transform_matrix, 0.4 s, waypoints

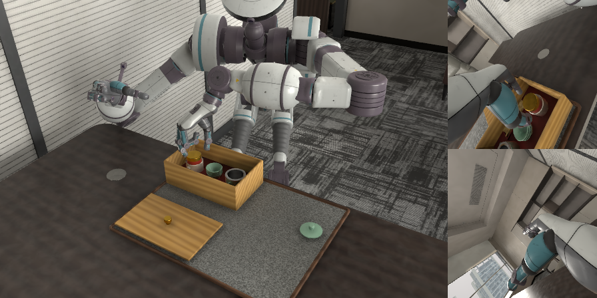R 706 -305 1149, 51 84 14, 75 -53 41, 119, tips 21 -14 152, 30 130 154, 6 130 155. L 590 -136 898, 12 9 -99, -62 78 -1, 37, tips 22 -18 153, 22 -97 154, 9 -54 91. Camera 1836 263 1760, -81 -19 -55, -21 98 -4
right matrix: -0.419 0.748 0.515 0.706 0.100 -0.525 0.845 -0.305 0.902 0.406 0.145 1.149; gripper: 0.119; thumb: 0.021 -0.014 0.152; index: 0.030 0.130 0.154; middle: 0.006 0.130 0.155
left matrix: -0.775 -0.620 0.122 0.590 -0.614 0.784 0.087 -0.136 -0.150 -0.007 -0.989 0.898; gripper: 0.037; thumb: 0.022 -0.018 0.153; index: 0.022 -0.097 0.154; middle: 0.009 -0.054 0.091

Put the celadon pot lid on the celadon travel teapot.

right matrix: -0.419 0.748 0.515 0.706 0.101 -0.525 0.845 -0.304 0.902 0.406 0.144 1.149
left matrix: -0.805 -0.558 0.204 0.656 -0.545 0.830 0.119 -0.012 -0.236 -0.015 -0.972 0.929; gripper: 0.038; thumb: 0.021 -0.017 0.153; middle: 0.009 -0.054 0.092
